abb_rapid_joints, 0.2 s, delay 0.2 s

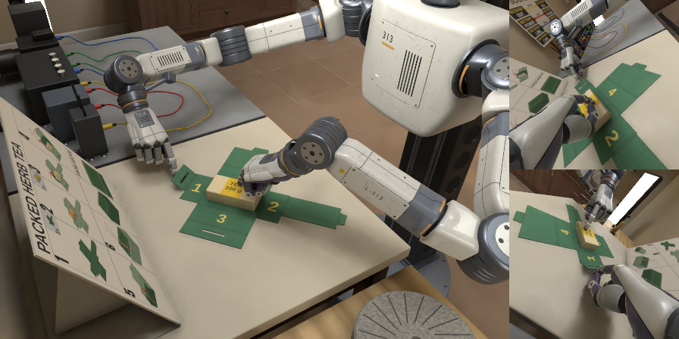R joints 72 28 -59 51 105 -85 -76, 655 -175 806, 0 11 -99, -4 99 11, 0, tips 33 78 94, 26 107 123, 5 40 64, -10 37 59, -22 38 55. L joints 60 40 -57 111 71 -69 2, 516 62 833, 3 -5 -100, -51 86 -6, 0, tips 33 -79 95, 29 -110 121, 6 -40 64, -10 -38 59, -22 -37 54. Torso joints 548. Base. Camera 875 647 1462, -39 -67 -63, -87 50 1
T_ROB_R: MoveAbsJ [71.7,28.3,-58.6,50.6,105.0,-85.1,-75.7], vmax, fine, tool0;
T_ROB_R: g_MoveTo 0.0;
T_ROB_R: Set_thumb [33.1,78.4,94.4];
T_ROB_R: Set_index [25.8,106.6,122.5];
T_ROB_R: Set_middle [5.3,40.2,64.1];
T_ROB_R: Set_ring [-9.7,37.4,58.5];
T_ROB_R: Set_little [-22.0,37.6,54.6];
T_ROB_L: MoveAbsJ [60.0,39.6,-57.1,111.0,70.9,-68.9,2.5], vmax, fine, tool0;
T_ROB_L: g_MoveTo 0.0;
T_ROB_L: Set_thumb [32.7,-78.5,94.5];
T_ROB_L: Set_index [28.7,-110.1,121.2];
T_ROB_L: Set_middle [5.7,-40.0,64.4];
T_ROB_L: Set_ring [-9.5,-37.6,58.9];
T_ROB_L: Set_little [-22.2,-37.5,54.4];
Set_torso [548.4];
Set_base [0.0,0.0,0.0];

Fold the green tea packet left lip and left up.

T_ROB_R: MoveAbsJ [73.0,29.6,-60.2,55.8,106.5,-84.5,-71.2], vmax, fine, tool0;
T_ROB_R: Set_thumb [32.9,77.8,94.8];
T_ROB_R: Set_index [29.6,110.8,121.1];
T_ROB_R: Set_middle [5.4,39.8,64.1];
T_ROB_R: Set_ring [-9.8,37.4,58.5];
T_ROB_R: Set_little [-21.8,37.7,54.5];
T_ROB_L: MoveAbsJ [60.6,38.6,-58.7,109.6,70.2,-71.2,2.6], vmax, fine, tool0;
T_ROB_L: Set_index [26.8,-96.9,125.0];
T_ROB_L: Set_middle [5.7,-40.0,64.3];
T_ROB_L: Set_ring [-9.6,-37.7,58.8];
T_ROB_L: Set_little [-22.1,-37.5,54.3];
Set_torso [547.5];
